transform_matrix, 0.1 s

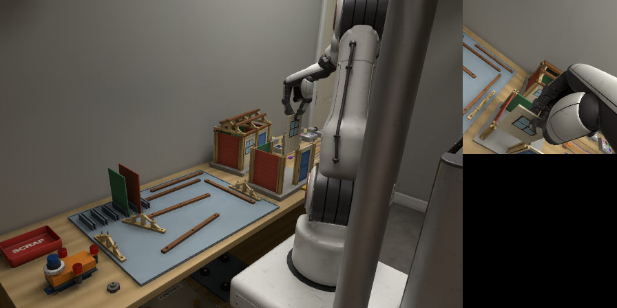R 432 -407 308, 3 1 -100, 100 4 3, 0, tips 22 57 176, 34 76 178, 9 76 178, -14 60 80, -31 59 72. Base. Camera -208 623 616, 63 -69 -36, -73 -68 4
matrix: -0.039 0.999 0.031 0.432 0.999 0.039 0.009 -0.407 0.008 0.031 -0.999 0.308; gripper: 0.000; thumb: 0.022 0.057 0.176; index: 0.034 0.076 0.178; middle: 0.009 0.076 0.178; ring: -0.014 0.060 0.080; little: -0.031 0.059 0.072
base: 0.000 0.000 0.000

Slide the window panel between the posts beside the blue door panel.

matrix: -0.039 0.999 0.031 0.432 0.999 0.039 0.010 -0.407 0.009 0.031 -0.999 0.302; thumb: 0.025 0.083 0.166; index: 0.031 0.064 0.173; middle: 0.008 0.063 0.171; little: -0.030 0.059 0.072
